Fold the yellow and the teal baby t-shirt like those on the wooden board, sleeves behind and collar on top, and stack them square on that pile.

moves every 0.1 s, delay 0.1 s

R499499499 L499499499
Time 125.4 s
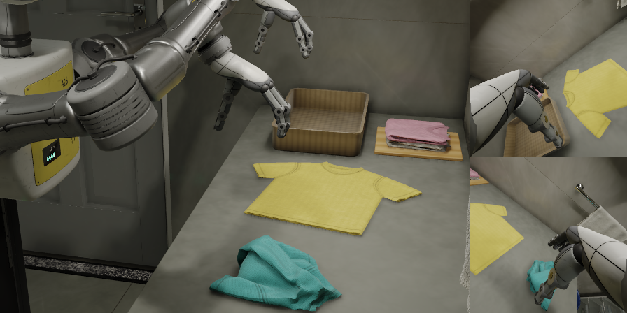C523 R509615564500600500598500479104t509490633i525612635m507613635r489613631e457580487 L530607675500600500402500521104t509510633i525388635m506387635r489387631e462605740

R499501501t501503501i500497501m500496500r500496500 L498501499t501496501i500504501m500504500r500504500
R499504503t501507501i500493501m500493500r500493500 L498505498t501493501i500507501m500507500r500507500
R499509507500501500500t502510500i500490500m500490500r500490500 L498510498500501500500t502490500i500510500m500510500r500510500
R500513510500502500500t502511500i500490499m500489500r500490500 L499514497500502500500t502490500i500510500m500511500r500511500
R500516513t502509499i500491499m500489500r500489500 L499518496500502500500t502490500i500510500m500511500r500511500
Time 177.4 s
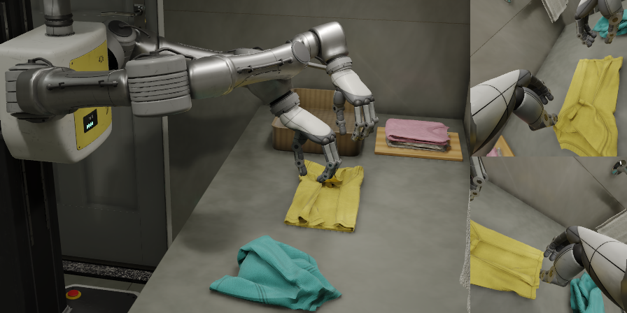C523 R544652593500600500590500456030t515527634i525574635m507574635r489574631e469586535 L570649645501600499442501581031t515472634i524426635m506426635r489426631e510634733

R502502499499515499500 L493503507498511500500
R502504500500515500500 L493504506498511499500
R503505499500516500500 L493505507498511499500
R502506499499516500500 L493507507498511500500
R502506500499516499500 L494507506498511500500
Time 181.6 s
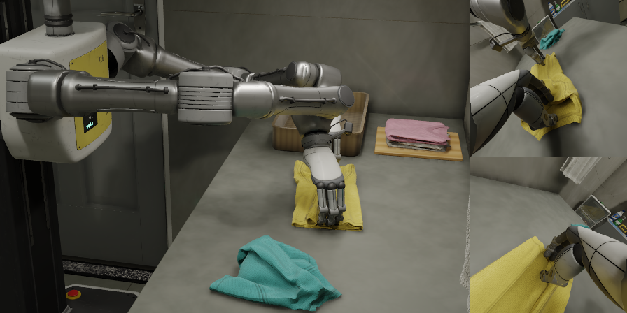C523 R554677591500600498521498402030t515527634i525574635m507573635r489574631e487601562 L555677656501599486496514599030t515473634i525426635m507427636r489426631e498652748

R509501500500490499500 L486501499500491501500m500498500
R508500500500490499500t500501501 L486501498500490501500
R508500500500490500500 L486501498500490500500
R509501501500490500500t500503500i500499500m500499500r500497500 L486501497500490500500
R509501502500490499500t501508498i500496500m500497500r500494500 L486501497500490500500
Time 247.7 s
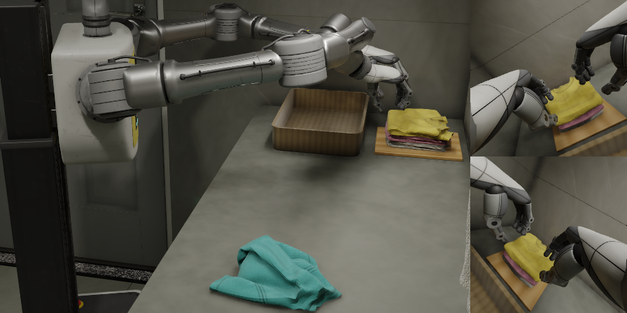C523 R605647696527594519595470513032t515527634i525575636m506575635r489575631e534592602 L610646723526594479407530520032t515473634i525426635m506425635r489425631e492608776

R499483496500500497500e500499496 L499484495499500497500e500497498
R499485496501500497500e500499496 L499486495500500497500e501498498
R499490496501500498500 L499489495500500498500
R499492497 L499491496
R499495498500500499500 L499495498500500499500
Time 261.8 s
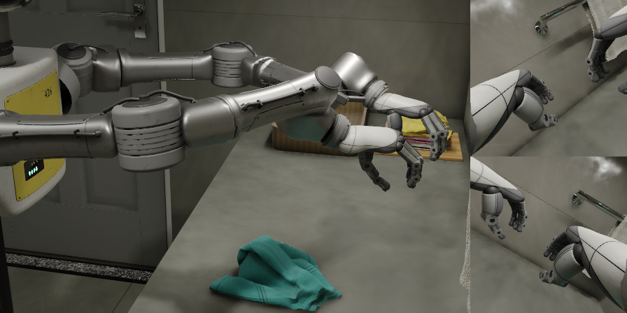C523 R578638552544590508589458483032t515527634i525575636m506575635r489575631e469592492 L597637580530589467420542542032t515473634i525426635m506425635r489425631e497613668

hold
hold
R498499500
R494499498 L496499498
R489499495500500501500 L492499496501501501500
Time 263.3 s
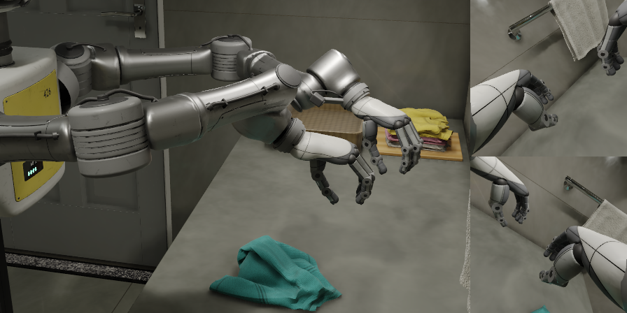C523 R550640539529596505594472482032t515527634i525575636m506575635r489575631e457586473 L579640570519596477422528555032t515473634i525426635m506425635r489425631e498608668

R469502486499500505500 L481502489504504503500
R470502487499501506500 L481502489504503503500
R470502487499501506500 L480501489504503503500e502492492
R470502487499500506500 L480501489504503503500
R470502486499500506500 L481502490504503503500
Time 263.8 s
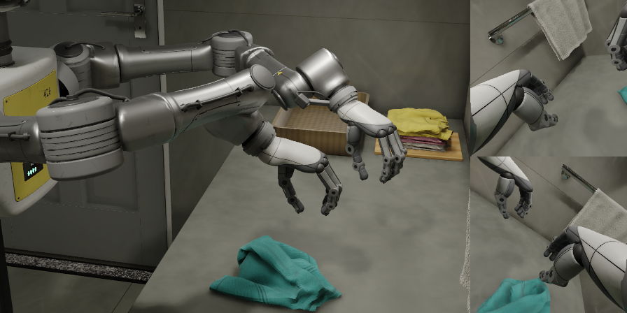C523 R535641532522598503596479481032t515527634i525575636m506575635r489575631e450583465 L570641565513598483424521561032t515473634i525426635m506425635r489425631e498606666

R471502487499501506500 L481502489504503503500
R471502487499501506500 L481502489505503503500
R470502488499500506500 L480502489505504503500
R470502487499500506500 L480501490504504503500
R470501487499501505500 L481501490504503503500
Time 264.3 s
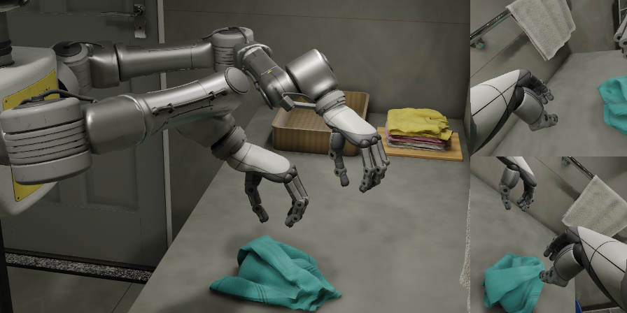C523 R519643525512599502598489481032t515527634i525575636m506575635r489575631e441581458 L559643559507599491427511567032t515473634i525426635m506425635r489425631e499603662

R470501487500501505500 L481502490504503503500
R471502488499501506500 L481502490504503503500
R474502489499501506500 L483502490504503503500
R478501491499500504500 L485501492503503502500
R483501493500500503500 L488500494502502502500
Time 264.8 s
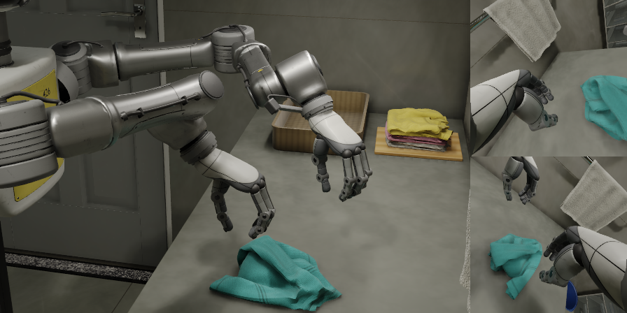C523 R504644518503600500598497479032t515527634i525575636m506575635r489575631e432580451 L550644554502600498430503572032t515473634i525426635m506425635r489425631e500601657

R487500495500500503500 L491500496502501501500
R493500498
hold
hold
L499499501
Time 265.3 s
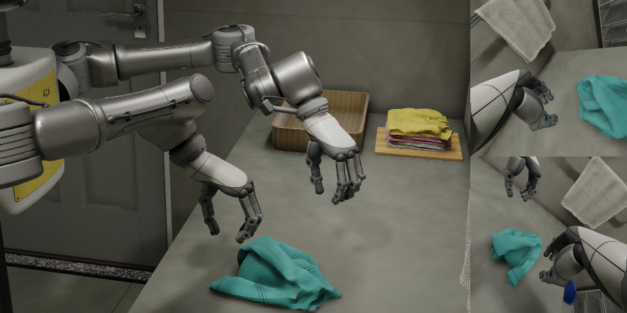C523 R500645516500600500598500480032t515527634i525575636m506575635r489575631e428579448 L547645552500600500431500573032t515473634i525426635m506425635r489425631e500600655

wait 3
L500499501
hold
hold
L499499501
hold
R502499499 L498499502500501500500t500498500i500502500m500503500r500502500
R505499495500499500500 L495499503500502500500t500497500i500501500m500501500
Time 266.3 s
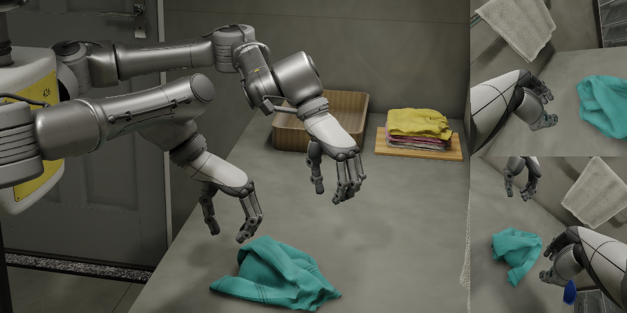C523 R500645516500600500598500480032t515527634i525575636m506575635r489575631e428579449 L547645552500600500431500573032t515473634i525426635m506425635r489425631e500600655

R510499491500498500500 L491499505500503500500t501487497i499506499m500503499
R515499487500496500500 L487499507500505500500t500499500i500501500m500501500e498499510
R519499484500495500500 L484500509500506500500t500495499i500503500m500502500e497497513
R522499483500495499500 L482500510500507500500t500489497i500507498m500504499
R523499484500494499500e502504500 L481499510500508501500t499501500i500499500m500499500
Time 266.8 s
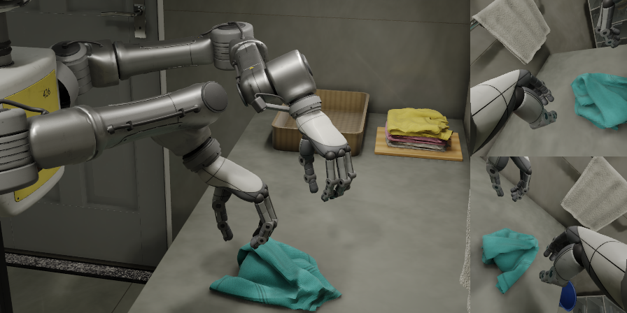C523 R508645509499600500599501486032t515527634i525575636m506575635r489575631e426582447 L541645555501600500438500578021t516466633i524430635m506429635r489427631e499599662

R524498486500494499500 L481499510500508501500t499507502i500497501m500499501
R523498489500494499500 L482499510500508500500
R521500491499494499500 L482499509500508500500
R519500492500494499500 L483499507500508501500t500501500
R517499494500495500500 L482499506500508501500
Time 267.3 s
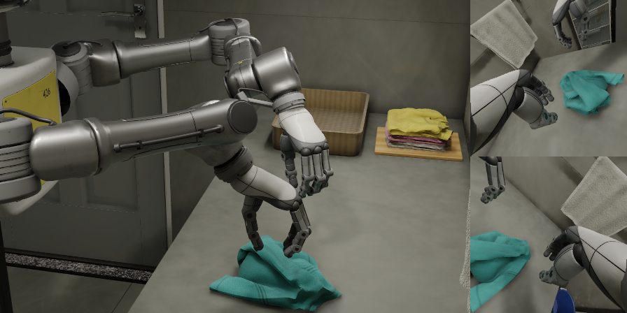C523 R520645502500600500600500497032t515527634i525575636m506575635r489575631e429585447 L532645560501600500450500587026t515470634i524428635m506428635r489427631e497599669

R515498496500495500500 L483499506500508500500
R513499498500494499500 L484499506500508500500
R513500501500495499500 L484500504500508501500
R513502506500495500500 L484500503500507501500
R513504512500495501500 L484500503500507500500
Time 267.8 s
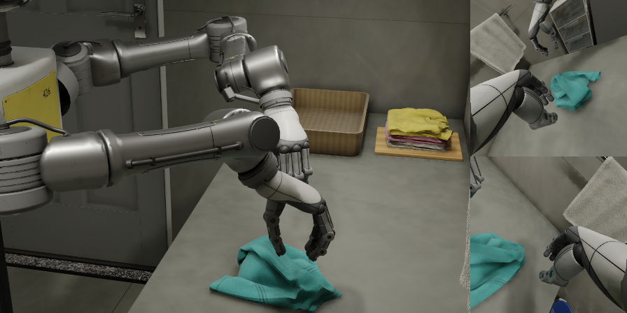C523 R529645501500600500600500507032t515527634i525575636m506575635r489575631e433588449 L523645562500600500464500593026t515470634i524428635m506428635r489427631e495599673

R513506518500496501500 L484500503500507500500
R514508523499496501500 L484501502500508500500
R514511526499496501500 L485501502500508500500
R514512527500496500500 L485501502500507501500
R513513527500495500500 L486501501500507501500
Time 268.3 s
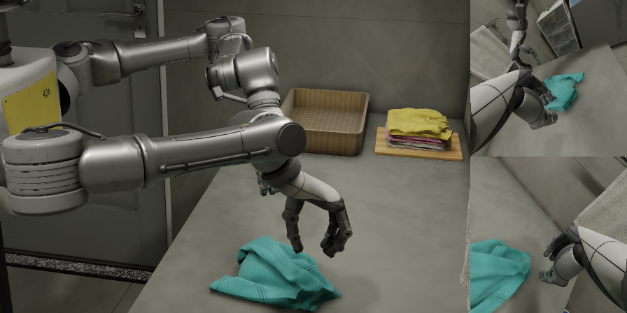C523 R537650512497600499599503515032t515527634i525575636m506575635r489575631e444592457 L515646563501600500477500597026t515470634i524428635m506428635r489427631e494599675

R511514526500495500500 L486502501500508500500
R509516524500496501500 L487502500500508500500
R507516519500496501500 L488502500500507500500
R505516514500496500500 L489502500500507500500e501500497
R502516509500497500500 L490501499500507500500e501499497
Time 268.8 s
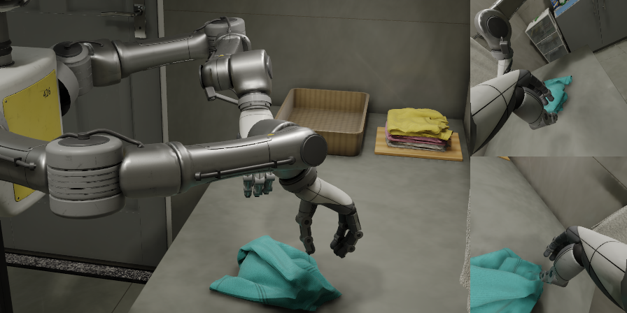C523 R542658523495600499597505523032t515527634i525575636m506575635r489575631e452597464 L509647563501600500489500599026t515470634i524428635m506428635r489427631e494600676

R500518505500498500500 L491501498500505500500
R499521503 L491501498500504501500
R499523501 L492501498500504501500
R498523501 L493501498500503500500
R498521501 L494501498500503500500
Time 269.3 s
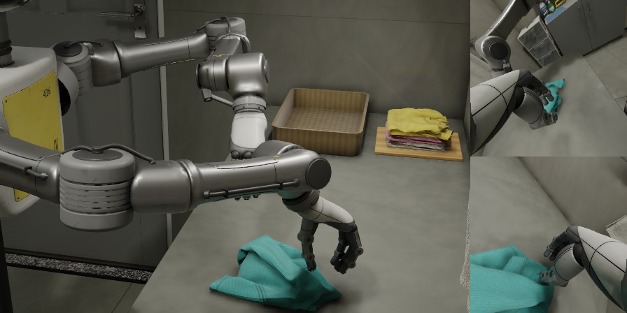C523 R543670526495600499596505526032t515527634i525575636m506575635r489575631e455604466 L504648562500600500500500600026t515470634i524428635m506428635r489427631e495600675

R498517501 L496501498500503500500
R497514501 L497500499
R498508501
L498499500
R498501500
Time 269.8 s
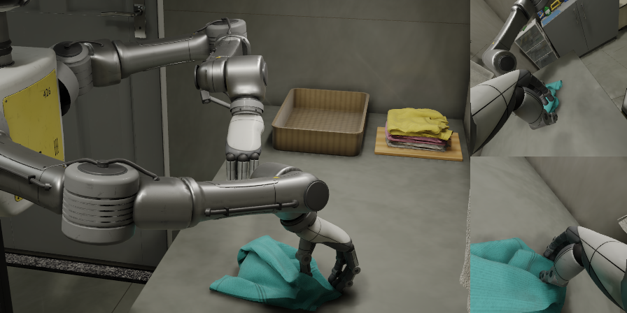C523 R542677526495600499596505526032t515527634i524574635m506575635r489575631e455607466 L503649562500600500503500600026t515470634i524428635m506428635r489427631e495600674

hold
Ri501500500
R499501500
Rt500502500i500498500m500498500r500499500
R498501500t501505500i500495500m500495500r500496500
R496500500e502499502
Rt501504500i500495500m500495500r500496500e502498502
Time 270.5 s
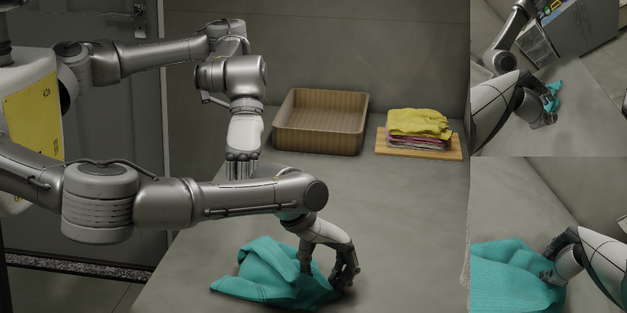C523 R542677526495600499596505526029t515529634i525574636m506573635r489574631e455607466 L503649562500600500503500600026t515470634i524428635m506428635r489427631e495600674

R496500499t501504500i500495500m500495500r500496500
R496500499i500495500m500495500r500496500
R496500500t501504500i500494500m500495500r500496500
R496500500t501504500i500494500m500495500r500495500
R496500500i500494500m500495500
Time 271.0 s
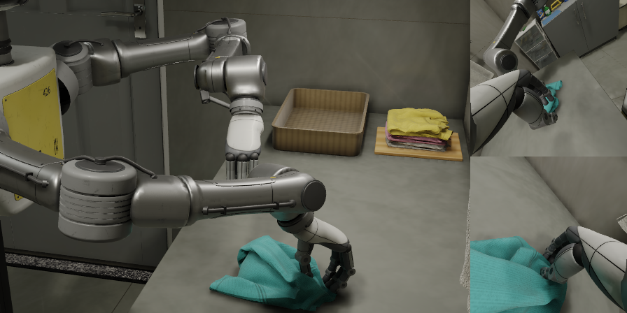C523 R541677526495600499596505526014t516535634i525565636m506565635r489567631e454606465 L503649562500600500503500600026t515470634i524428635m506428635r489427631e495600674

R496500499t501504500i500494500m500495500r500495500
Rt501504500i500494499m500494499r500495500
R497500499t501504500i500493499m500494499r500495500
R496500499t501504500i500494499m500494499r500495500
Rt501505500i499495500m500495500r500495500
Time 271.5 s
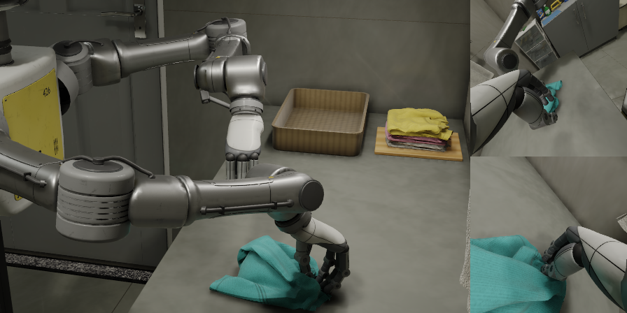C523 R540677526495600499596505526002t517540634i526557636m506557635r489560631e453605464 L503649562500600500503500600026t515470634i524428635m506428635r489427631e495600674

Rt501505500i499494499m500495500r500495500
Rt500503499i499497499m500498499r500494500
Rt502516495i498490497m500494497
Rt503529488i496484493m500490494
Rt505537483i495481491m499488494
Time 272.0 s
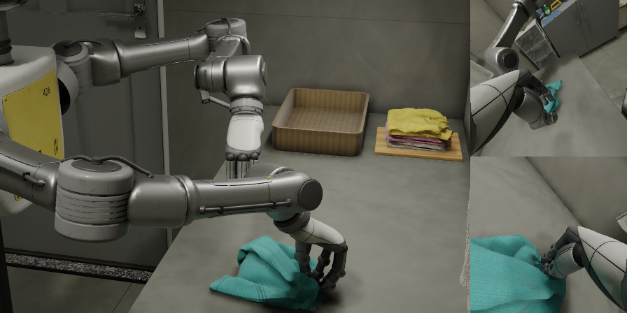C523 R539677525495600499596505526000t517539635i525554636m506556636r489553632e453605464 L503649562500600500503500600026t515470634i524428635m506428635r489427631e495600674

Rt505536483
Rt504535483i492483492
Rt504534483i494481491
R499499501t504534483
R499497501500501499500t504534484
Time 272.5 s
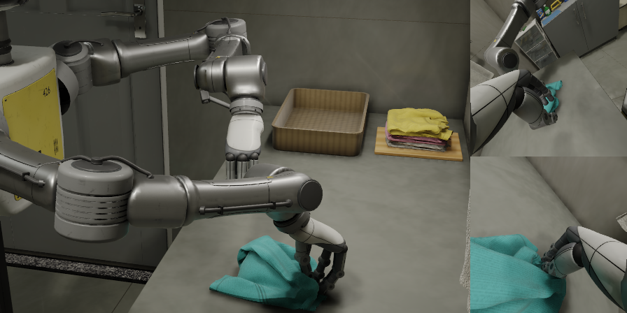C523 R539677525495600499596505526000t517543635i525555636m504554636r489552632e453605464 L503649562500600500503500600026t515470634i524428635m506428635r489427631e495600674

R499493500500502499500t504534484i495479490
R500488499500503499500t504534483 L499499500
R500485499500504498500t504533484
R500483500500505497500t504533484
R500482499501506498500t504533484
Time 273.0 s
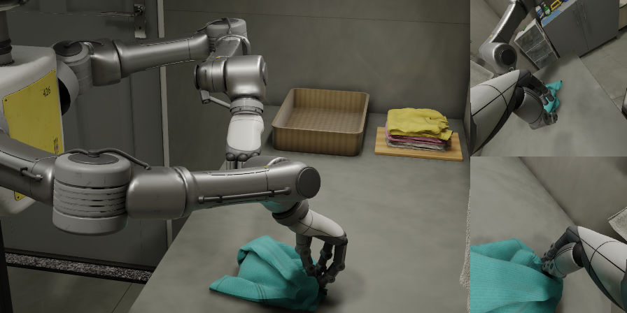C523 R540672525498600499598502520000t517543635i525556636m504554636r489552631e452601464 L503649562500600500503500600026t515470634i524428635m506428635r489427631e495600674

R501483498501508498500t504533484
R502485498500510498500t504533484
R503486497499512499500t504533484
R503487497500514500500t504533484
R504487496500515500500t504533484
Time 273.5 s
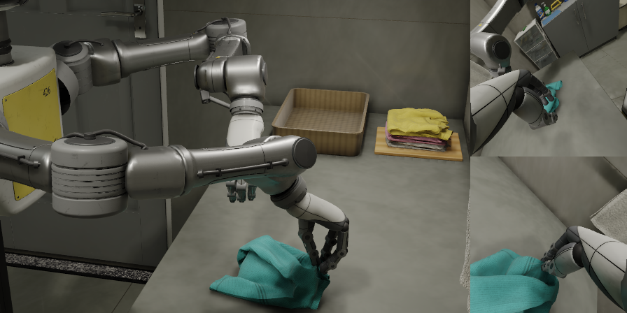C523 R541665524500600500600500503000t517543635i525556636m504554636r489552631e453596464 L503649562500600500503500600026t515470634i524428635m506428635r489427631e495600674

R506488495499515500500t504533484i495478490
R506488494499515500500t504533484
R506489494500515500500t504533484
R506490494500515500500t504533484i494479490
R506490494499515500500t504533483
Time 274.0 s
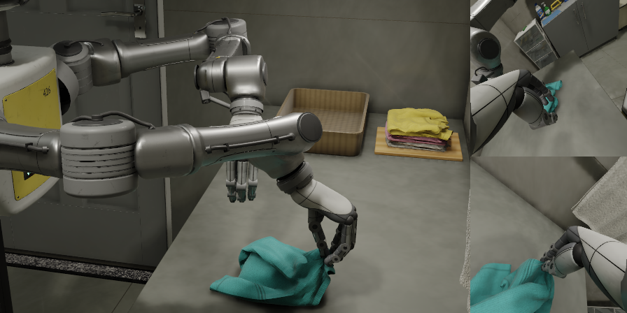C523 R545659521500600501597500475000t517543635i526555636m504554636r489552631e455592469 L503649562500600500503500600026t515470634i524428635m506428635r489427631e495600674

R506492494499515500500t504533484
R505492494500515499500t504533484
R504493495500516499500t504533484
R504494495499515500500t504533484
R504494495499515500500t504533484
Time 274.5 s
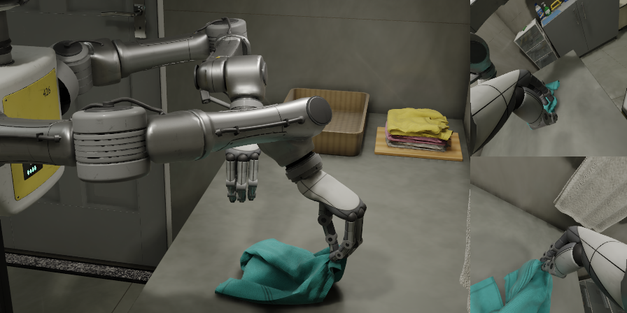C523 R548655517500600500584500446000t517543634i526555636m504554636r489552631e459588476 L503649562500600500503500600026t515470634i524428635m506428635r489427631e495600674

R504494495500515500500t504533484
R503495495500515500500t504533484
R503495495500515500500t504533484
R503495495499515500500t504533484
R503495495499515500500t504533484
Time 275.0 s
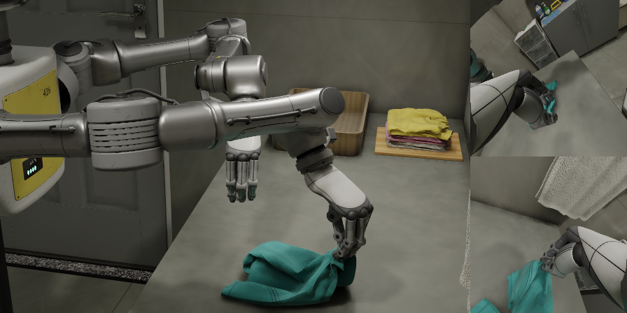C523 R551653514500600500566500424000t517543634i527555636m504554636r489552631e463587482 L503649562500600500503500600026t515470634i524428635m506428635r489427631e495600674

R503496496500515500500t504533484
R503497495500515500500t504533484
R502498495499514500500t504533484
R501498496499511500500t504533484
R500498497500508499500t504533484
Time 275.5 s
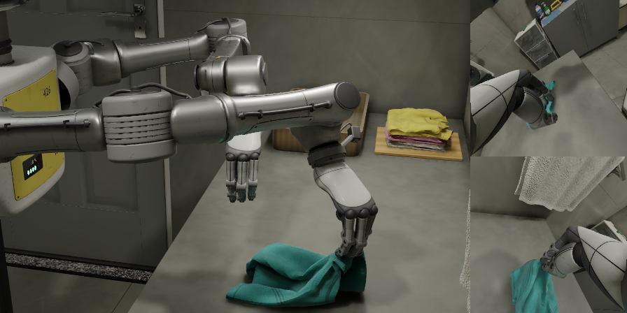C523 R552652512500600500546500411000t517543634i527555636m504554636r489552631e466588488 L503649562500600500503500600026t515470634i524428635m506428635r489427631e495600674

R500499498500506499500t504533484
Rt504533484
Rt504533484
Rt504533484
Rt504533484
Rt504533484
Rt504533484
Rt504533484
R498499499t504533484
Rt504533484
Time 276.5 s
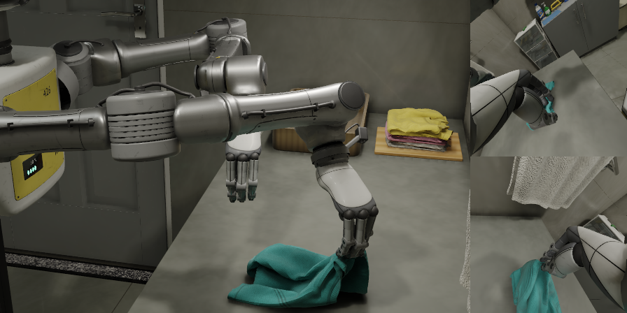C523 R553652511500600500539500408000t517543634i527555636m504554636r489552631e467588491 L503649562500600500503500600026t515470634i524428635m506428635r489427631e495600674

Rt504533484
Rt504533484
Rt504533484
Rt504533484 L499499496500501500500
Rt504533484 L499499491
R499499500t504533484 L499500485501501499500
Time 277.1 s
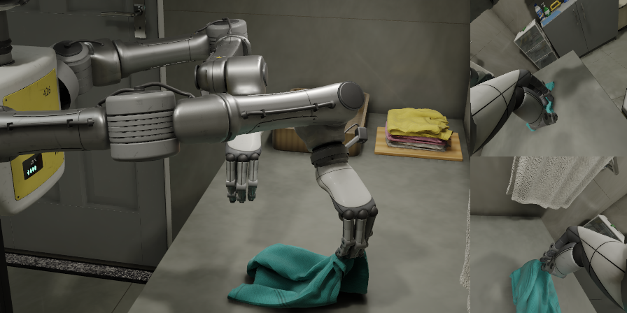C523 R553652511500600500539500408000t517543634i527555636m504554636r489552631e467588490 L503649561500600500504500600026t515470634i524428635m506428635r489427631e495600674

Rt504533484 L499500480501502499500
Rt504533484 L498500475501502500500
Rt504533484 L498500472501502500500
Rt504533484 L499501471501502499500
Rt504533484 L499501472501503499500
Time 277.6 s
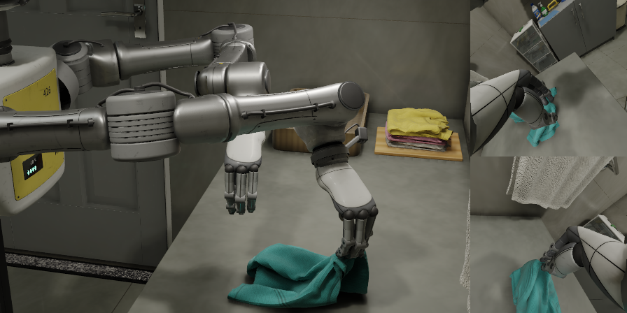C523 R553652511500600500539500408000t517543634i527555636m504554636r489552631e467588491 L503649547500600502507498600026t515470634i524428635m506428635r489427631e500601658

Rt504533484 L499501473501503500500
Rt504533484 L500502475501502500500
Rt504533484 L500503476501502499500e502500472
Rt504533484 L500503477501503499500
Rt504533484 L501503478501503499500
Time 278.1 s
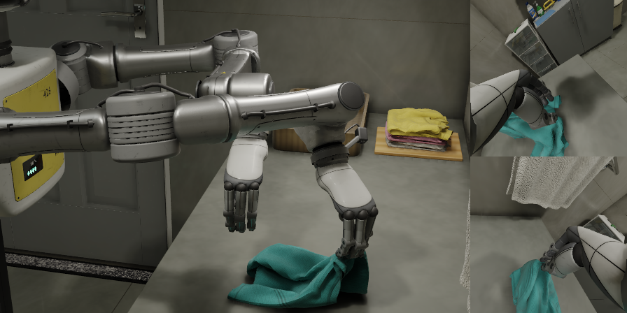C523 R553652511500600500539500408000t517543634i527555636m504554636r489552631e467589491 L503651533501600505512495599026t515470634i524428635m506428635r489427631e501601643

Rt504533484 L501503480501502500500
Rt504533484 L501504481500502500500
Rt504533484 L501504482500503499500
Rt504533484 L502506484500503499500
Rt504533484 L502509484500503499500
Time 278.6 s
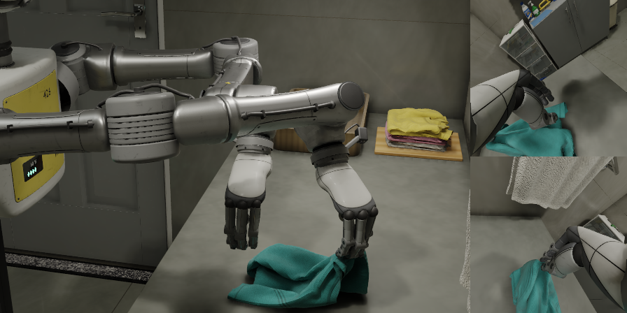C523 R553652511500600500539500408000t517543634i527555636m504554636r489552631e467588490 L504653524501600507517493598026t515470634i524428635m506428635r489427631e501602633

Rt504533484 L503515485500503500500
Rt504533484 L503520485500503500500
Rt504533484 L503523488500503500500
Rt504533484 L502524491500503499500e498513488
Rt504533484e502500504 L501524495
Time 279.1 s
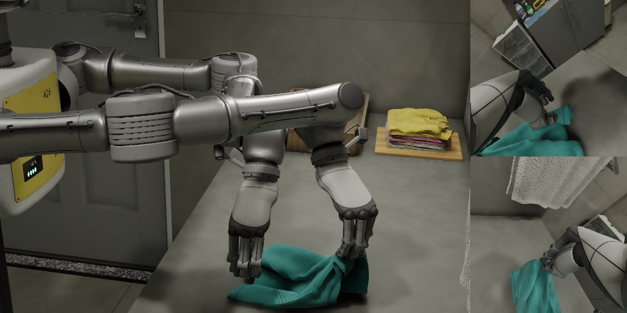C523 R553652511500600500539500408000t517543634i527555636m504554636r489552631e467589490 L507665515501600507523493597026t515470634i524428635m506428635r489427631e500609622

Rt504533484 L500522499
Rt504533484 L499521501
Rt504533484 L498520501
Rt504533484 L499516501
Rt504533484 L499511501
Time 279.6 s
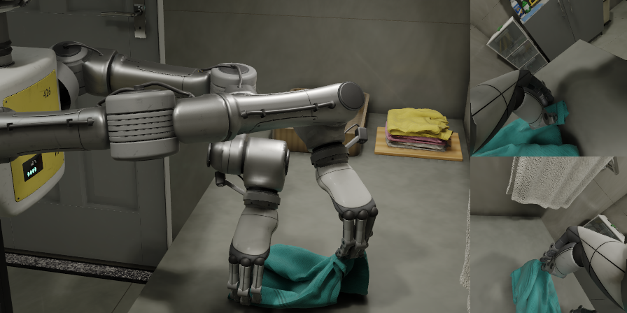C523 R553652511500600500539500408000t517543634i527555636m504554636r489552631e467588491 L507676515502600507524492597026t515470634i524428635m506428635r489427631e499614621

Rt504533484 L499505501
Rt504533484
Rt504533484
Rt504533484 Li501499500
Rt504533484 Lm500501500
Rt504533484 L500501502t501497500i500503500m500504500r500503500
Rt504533484 L500501503t501496500m500505500r500504500
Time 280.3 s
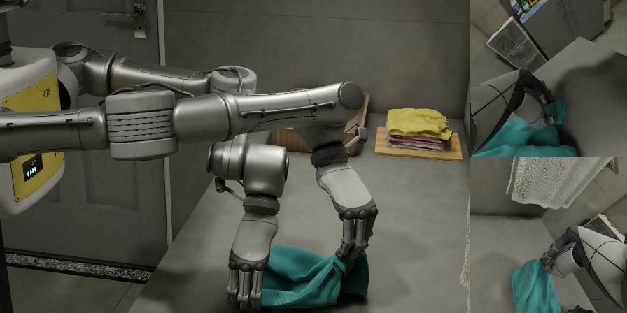C523 R553652511500600500539500408000t517543634i527555636m504554636r489552631e467588491 L507678514502600507523493597025t515470634i525429635m506429635r489427631e499616621

Rt504533484 Li500504500m500505500
Rt504533484 L500501504t501496500i500504500m500505500r500504500
Rt504533484 L500501504i500504500m500505500r500504500
Rt504533484 L500501504t501497500i500504500m500505500r500504500
Rt504533484 Lt501497500i500505500m500505500r500504500
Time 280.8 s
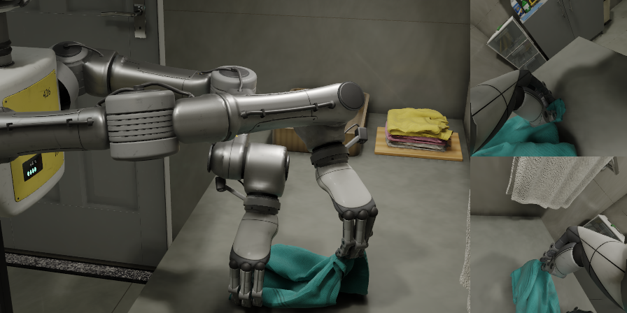C523 R553652511500600500539500408000t517543634i527555636m504554636r489552631e467588491 L507678515502600507523493597014t516465634i525433635m506437635r489434631e499616622

Rt504533484 L500501503t501497500i500505500m500505500r500504500
Rt504533484 L499501504t501497500i500505500m500506500r500504500
Rt504533484 L499501504t501496500i500505500m500506499r500504500
Rt504533484 Li500505500m500506499r500504500
Rt504533484 Lt501496500i500506500m500506499r500504500
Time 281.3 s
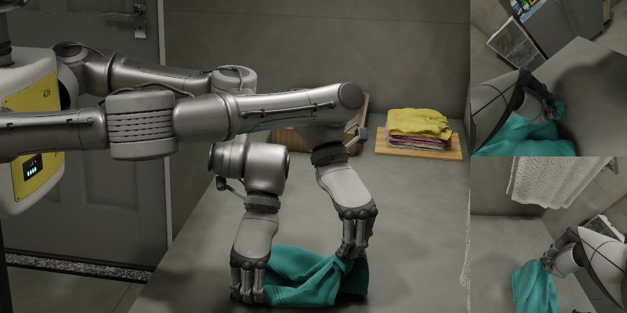C523 R553652511500600500539500408000t517543634i527555636m504554636r489552631e467588491 L507678516502600507523493597003t517461634i525440636m507444636r489440631e499616623

Rt504533484 Lt501495500i500506499r500504500
Rt504533484 Lt500498500i500507499r500504500
Rt504533484 Lt501489497i498507498m499505498r500506500
Rt504533484 Lt503477491i496513495m499509495
Rt504533484 Lt504466484i495518491m499513493
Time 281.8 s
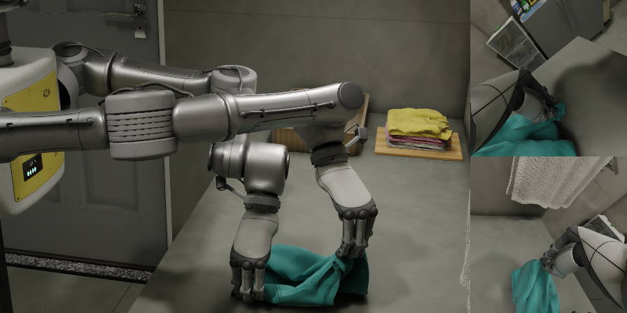C523 R553652511500600500539500408000t517543634i527555636m504554636r489552631e467588491 L507677516502600507523493597000t516462635i525445636m507445637r489447631e499616623

Rt504533484 Lt504465484i495519491
Rt504533484 Lt504465484i496519491
Rt504533484 Lt504465484
Rt504533484 Lt504465484
R499498500t504533484 L498500501t504465484
R499497500500501500500t504533484 L497497501499500501500t504465484
R498494500t504533484 L495493501t504465484m496513493
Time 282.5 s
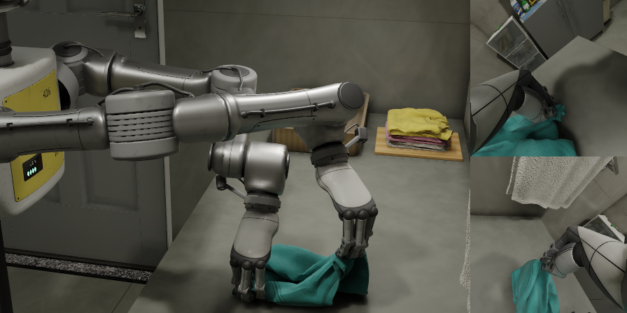C523 R553651511500600500539500408000t517543634i527555636m504554636r489552631e467588491 L507677517502600507523493597000t517461635i525446636m510445637r489449631e499616623

R497491500499502500500t504533484 L493487502498500500500t504465484
R496489499499503500500t504533484 L492481501498499500500t504465484
R496488498499503500500t504533484 L491478501498499501500t504465484m497514493
R496486497498503499500t504533484 L489477501498499501500t504465484
R496484497498503499500t504533484 L489477500497498501500t504465484
